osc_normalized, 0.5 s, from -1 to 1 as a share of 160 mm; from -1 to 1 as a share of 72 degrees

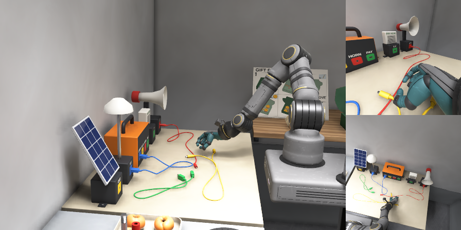R 431 -228 35, 63 29 -72, 42 -91 0, 10, tips 14 23 91, 15 56 92, 6 37 62. Base. Camera 320 1362 579, 13 -96 -25, -99 -14 1

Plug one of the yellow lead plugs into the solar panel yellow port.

[0.084, 0.078, -0.034, -0.006, 0.007, 0.000, 0.75, 0.000, 0.000, 0.000, 0.000, 0.000, 0.000, 0.000, 0.000, 0.000, 0.000, 0.000, 0.000]
